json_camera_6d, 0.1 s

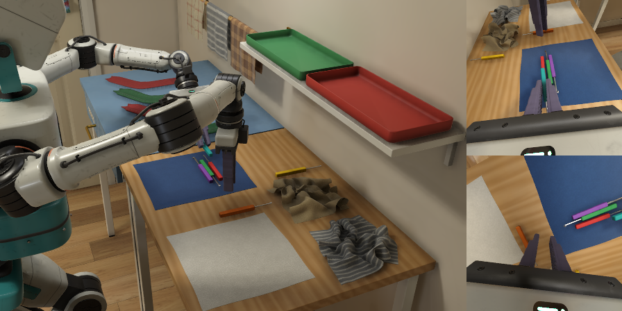R -9 68 1327, 0 86 50, 13 -50 86, 26. L -84 -37 1510, 28 93 -24, -92 19 -34, 10. Base. Camera 1554, 0 -87 -50
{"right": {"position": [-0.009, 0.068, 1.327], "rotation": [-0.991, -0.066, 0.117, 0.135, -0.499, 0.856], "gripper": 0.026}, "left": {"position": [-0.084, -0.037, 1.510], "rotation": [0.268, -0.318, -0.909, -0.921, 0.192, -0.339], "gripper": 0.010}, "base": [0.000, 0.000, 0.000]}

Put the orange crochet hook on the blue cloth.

{"right": {"position": [-0.001, 0.077, 1.310], "rotation": [-1.000, 0.010, -0.015, -0.018, -0.504, 0.863], "gripper": 0.026}, "left": {"position": [-0.073, -0.022, 1.484], "rotation": [0.267, -0.319, -0.909, -0.920, 0.195, -0.339], "gripper": 0.007}, "base": [0.000, 0.000, 0.000]}
